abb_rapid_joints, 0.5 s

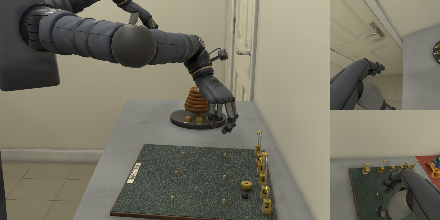R joints 90 77 -100 116 54 -99 119, 448 -464 89, 1 0 -100, 17 -99 0, 33, tips 15 23 125, 24 71 125, 6 71 125, -10 41 66, -21 39 59. L joints 94 39 -73 122 66 -99 78, 484 105 247, 0 0 -100, -100 0 0, 96, tips 15 12 123, 21 -106 124, 4 -106 125, -13 -107 122, -28 -104 102. Torso joints 695. Base. Camera -248 -1460 491, 45 85 -29, 88 -47 0
T_ROB_R: MoveAbsJ [90.5,76.9,-100.2,115.7,53.6,-99.5,119.4], vmax, fine, tool0;
T_ROB_R: g_MoveTo 33.1;
T_ROB_R: Set_thumb [15.2,22.9,124.6];
T_ROB_R: Set_index [23.8,70.9,125.2];
T_ROB_R: Set_middle [6.3,71.0,125.5];
T_ROB_R: Set_ring [-9.8,40.5,65.8];
T_ROB_R: Set_little [-21.0,38.6,59.3];
T_ROB_L: MoveAbsJ [94.3,38.8,-73.4,122.3,66.1,-98.8,78.0], vmax, fine, tool0;
T_ROB_L: g_MoveTo 96.0;
T_ROB_L: Set_thumb [15.1,12.0,123.1];
T_ROB_L: Set_index [21.1,-105.7,124.2];
T_ROB_L: Set_middle [4.0,-106.2,125.3];
T_ROB_L: Set_ring [-12.5,-106.9,121.6];
T_ROB_L: Set_little [-28.1,-104.4,102.2];
Set_torso [695.2];
Set_base [0.0,0.0,0.0];

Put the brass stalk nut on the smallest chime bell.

T_ROB_R: MoveAbsJ [88.1,83.0,-98.0,105.6,56.8,-102.2,124.7], vmax, fine, tool0;
T_ROB_R: g_MoveTo 32.8;
T_ROB_R: Set_thumb [15.3,23.3,124.5];
T_ROB_R: Set_index [23.8,71.2,125.2];
T_ROB_R: Set_middle [6.3,71.4,125.2];
T_ROB_R: Set_ring [-9.9,40.6,65.4];
T_ROB_R: Set_little [-21.1,38.7,58.8];
